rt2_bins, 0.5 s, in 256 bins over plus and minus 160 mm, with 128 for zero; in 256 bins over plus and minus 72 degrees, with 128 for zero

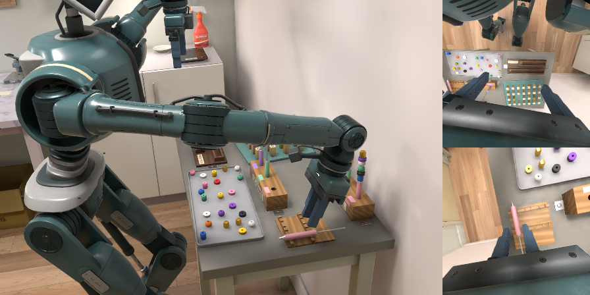R 555 -237 864, -33 -8 -94, -22 98 0, 26. L 245 153 1125, 0 0 -100, 0 100 0, 110. Base. Camera 423 -1051 1478, -6 88 -47, 100 4 -6

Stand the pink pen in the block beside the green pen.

0 124 127 115 128 128 128 194 128 128 128 128 128 128 0 128 128 128
